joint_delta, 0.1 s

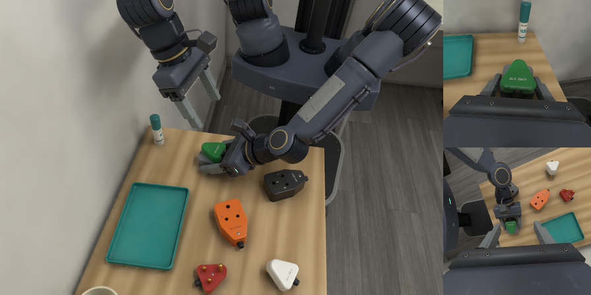R joints -8 38 -2 58 5 85 101, 572 -135 237, -4 40 -91, 99 -8 -8, 72. L joints -13 65 5 80 49 40 63, 522 -144 19, -4 -81 -59, -100 5 0, 70. Torso joints 407. Camera 1038 76 708, -61 -23 -76, -35 94 0

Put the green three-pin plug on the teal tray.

L553519548505531505434500
